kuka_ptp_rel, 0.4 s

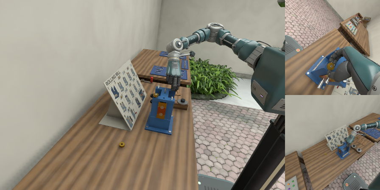R joints 111 55 -118 108 -48 57 113, 446 -118 982, 1 0 -100, -20 98 0, 26, tips 13 26 124, 24 68 125, 7 68 125, -10 43 56, -22 42 51. Torso joints 684. Base. Camera 473 690 1362, 15 -86 -49, -97 -22 8

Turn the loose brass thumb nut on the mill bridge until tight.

PTP_REL {A1 -5.75, A2 -13.23, A3 6.40, A4 -12.87, A5 1.40, A6 28.30, A7 -36.67}
GRIP(34.3)
SET_thumb({thumb_x 1.0, thumb_y 1.1, thumb_z 0.0})
SET_middle({middle_x -1.4, middle_y -0.1, middle_z 0.0})
SET_ring({ring_x 0.0, ring_y -0.4, ring_z 5.4})
SET_little({little_x 1.0, little_y -1.2, little_z 4.3})
